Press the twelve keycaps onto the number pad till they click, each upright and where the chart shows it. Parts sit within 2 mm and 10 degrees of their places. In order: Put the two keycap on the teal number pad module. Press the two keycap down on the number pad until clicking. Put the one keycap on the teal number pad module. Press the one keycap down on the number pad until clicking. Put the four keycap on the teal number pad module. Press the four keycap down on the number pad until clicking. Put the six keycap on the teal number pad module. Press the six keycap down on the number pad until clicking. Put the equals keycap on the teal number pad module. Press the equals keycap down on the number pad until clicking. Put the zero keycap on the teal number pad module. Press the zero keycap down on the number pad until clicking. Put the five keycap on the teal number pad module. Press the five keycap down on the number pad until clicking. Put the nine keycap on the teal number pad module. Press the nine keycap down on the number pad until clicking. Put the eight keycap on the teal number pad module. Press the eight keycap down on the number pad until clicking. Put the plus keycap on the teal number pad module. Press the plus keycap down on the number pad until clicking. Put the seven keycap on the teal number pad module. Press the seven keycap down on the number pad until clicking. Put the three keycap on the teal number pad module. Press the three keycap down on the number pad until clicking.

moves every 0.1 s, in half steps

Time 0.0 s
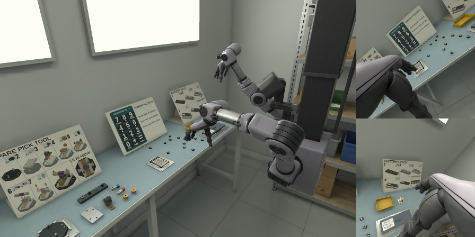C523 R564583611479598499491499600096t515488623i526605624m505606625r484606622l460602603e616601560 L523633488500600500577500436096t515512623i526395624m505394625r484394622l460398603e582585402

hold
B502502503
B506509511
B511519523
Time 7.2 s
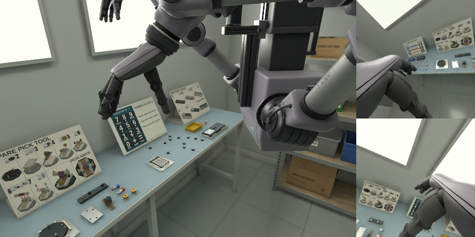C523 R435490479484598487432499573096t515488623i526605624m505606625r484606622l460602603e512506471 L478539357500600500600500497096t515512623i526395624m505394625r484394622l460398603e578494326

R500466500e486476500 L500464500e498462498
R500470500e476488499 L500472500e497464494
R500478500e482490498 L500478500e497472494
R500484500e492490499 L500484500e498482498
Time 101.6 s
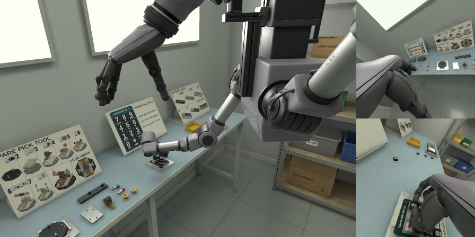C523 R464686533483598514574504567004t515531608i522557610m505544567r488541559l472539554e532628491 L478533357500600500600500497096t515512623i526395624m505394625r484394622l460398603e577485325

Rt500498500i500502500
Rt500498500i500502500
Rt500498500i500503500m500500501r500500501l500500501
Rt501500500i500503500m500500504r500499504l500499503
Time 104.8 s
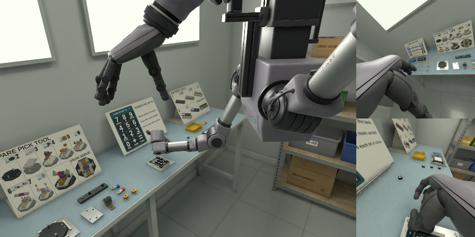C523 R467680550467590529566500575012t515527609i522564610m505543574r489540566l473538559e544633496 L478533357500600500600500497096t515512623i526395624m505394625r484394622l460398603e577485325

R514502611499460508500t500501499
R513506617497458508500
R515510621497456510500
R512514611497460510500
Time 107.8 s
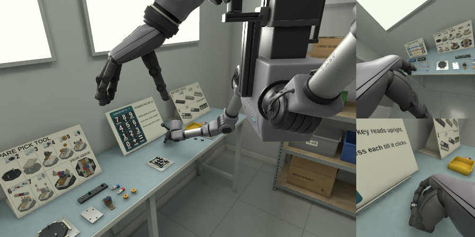C523 R470686586449586506525508597004t515531608i522558610m505544567r489540559l473538554e563629528 L478533357500600500600500497096t515512623i526395624m505394625r484394622l460398603e577485325

R492470422500522498500i500497498r500501500
R489478395500532498500t501504499i500496498r500501500l500501500
R484482373500538496500i500495497m500500499r500501499l500501499
R483486361500542496500t501505498m500500498r500501498
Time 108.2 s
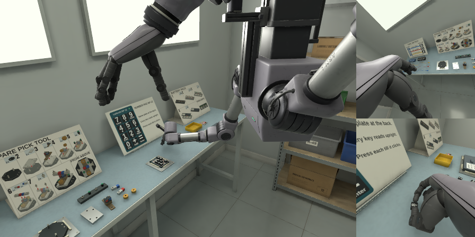C523 R468681567453587516544507589004t515532608i522558610m505544566r488542559l472539553e558634514 L478533357500600500600500497096t515512623i526395624m505394625r484394622l460398603e577485325

R480490353498546496500t501506498i500494497r500501498l500501498
R482496355498544496500i500494496m500501498r500501498
R482502373500538496500
R487510397500532496500t500508497i499492496
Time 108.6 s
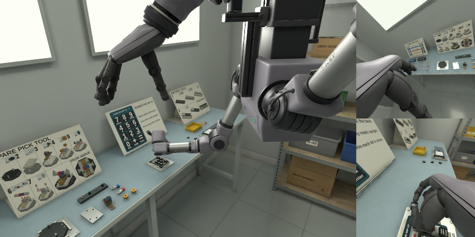C523 R465679539462588528569507572005t515532608i522557610m505545563r488543556l472540551e544634490 L478533357500600500600500497096t515512623i526395624m505394625r484394622l460398603e577485325

R490518427498524498500
R495524452498514500500t501507498i500494497
R500518480500506500500t501506498
Rt501504499i500496498m500499501r500499501
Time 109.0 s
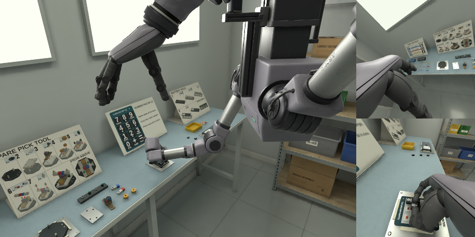C523 R464683528466588532578507563004t515532609i522558610m505545563r488543556l472540551e539631483 L478533357500600500600500497096t515512623i526395624m505394625r484394622l460398603e577485325

R498500500m500499502r500499502l500499501
Rl500499502
R498500500500500498500m500500502r500499502
R492500505502502496500
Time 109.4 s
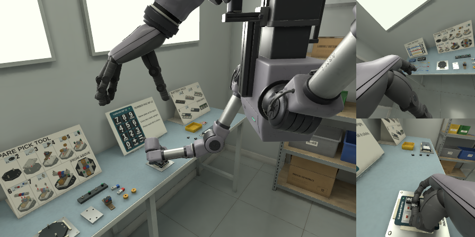C523 R463683528467589532578506563004t515532609i522558610m505544565r488542558l472539553e538631483 L478533357500600500600500497096t515512623i526395624m505394625r484394622l460398603e577485325

R487500507505504493500
R485502510507504491500
R487502507505504493500
R492504505
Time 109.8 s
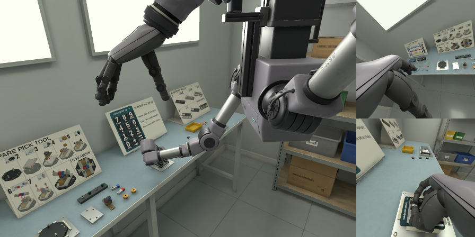C523 R461684530472589537580500561004t515532609i522558610m505544566r488541559l472539553e532628484 L478533357500600500600500497096t515512623i526395624m505394625r484394622l460398603e577485325

R498506502
R502508500500500498500
R500506500
R498506500
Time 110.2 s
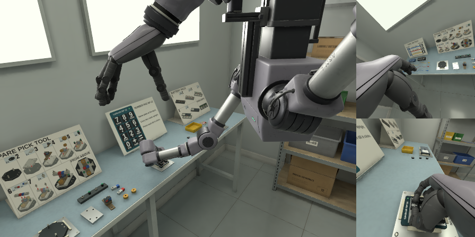C523 R461685530473589537580499560004t515532609i522558610m505544566r488541559l472539553e530627484 L478533357500600500600500497096t515512623i526395624m505394625r484394622l460398603e577485325

R500506500
hold
R500502500
Rl500500501
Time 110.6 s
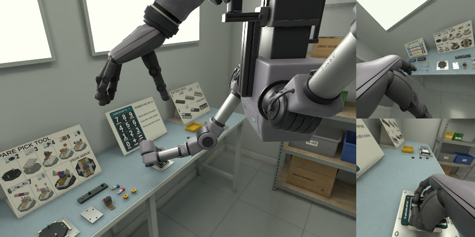C523 R461686530473589537580499560004t515532609i522558610m505544566r488541559l472539553e530627484 L478533357500600500600500497096t515512623i526395624m505394625r484394622l460398603e577485325

Rt501504498i500495497
Rt501503499i500496498l500500499
Rt500501500i500499500l500500499
Rt500499500i500501500
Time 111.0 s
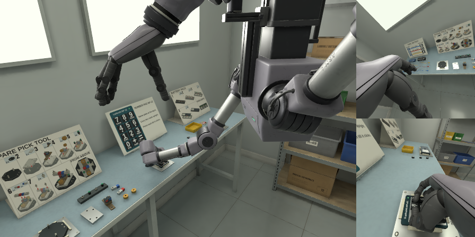C523 R461686530473589537580499560004t515532609i522557610m505544566r488541559l472539553e530627484 L478533357500600500600500497096t515512623i526395624m505394625r484394622l460398603e577485325

hold
Rt500499500i500502500
Rt500498500
Rt500498500i500503501
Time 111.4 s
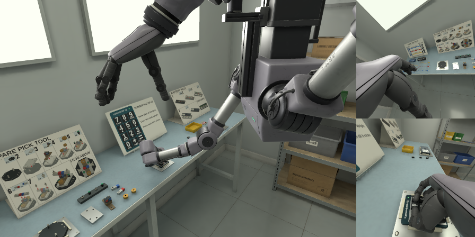C523 R461686530473589537580499560006t515530609i522558609m505544566r488541559l472539553e530627484 L478533357500600500600500497096t515512623i526395624m505394625r484394622l460398603e577485325

Ri500504501
Rt500501500
Rt500501500
R502500500t500499500i500504501
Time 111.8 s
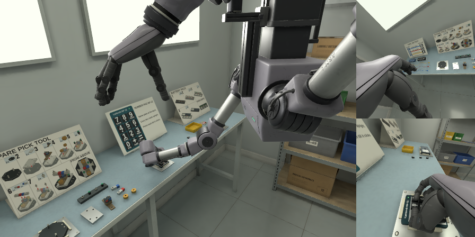C523 R461686530473589537580499560008t515530609i522561610m505544566r488541559l472539553e530627484 L478533357500600500600500497096t515512623i526395624m505394625r484394622l460398603e577485325

R502492502t500498500i500507501m500499502r500499502l500499502
R502486504m500499505r500499504l500499504
R505486513t501499500i500502500m500500506r500499505l500499505
R510494519i500498499m500500505r500500504l500499504
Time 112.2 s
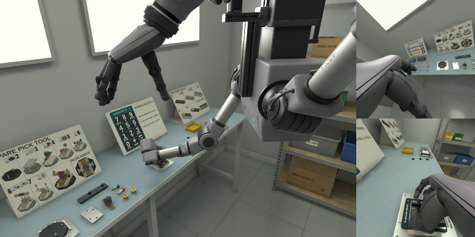C523 R462683532473589537580499560012t515528609i523567610m505544571r489540563l473538557e532628485 L478533357500600500600500497096t515512623i526395624m505394625r484394622l460398603e577485325

R510502519502500500500m500500503r500500503
R505506513m500500502
R503510506l500500501
R502514502
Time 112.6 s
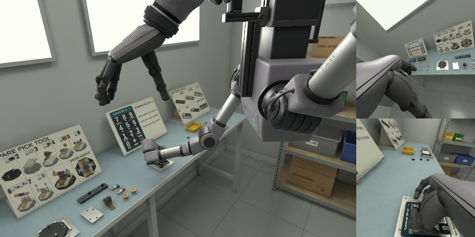C523 R463685534473589538580499560011t516528608i523565610m505544574r489540566l473537559e533628486 L478533357500600500600500497096t515512623i526395624m505394625r484394622l460398603e577485325

R500518500
R502522500t499500500
hold
hold
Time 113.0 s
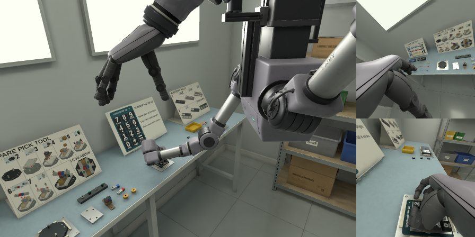C523 R462686534472588537580500560009t517530605i523565610m505544574r489540566l473537559e532628486 L478533357500600500600500497096t515512623i526395624m505394625r484394622l460398603e577485325

R506514501t497497504
hold
R506512501t496496505
R506504501
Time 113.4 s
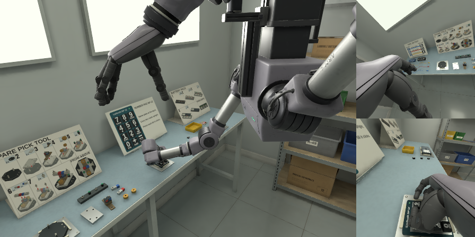C523 R462686534472588537580500560009t517530606i523565610m505544574r489540566l473537559e533628486 L478533357500600500600500497096t515512623i526395624m505394625r484394622l460398603e577485325

R506496499t496495505
R504488500
R504482500t497496503
R513474511502502500500t499499501
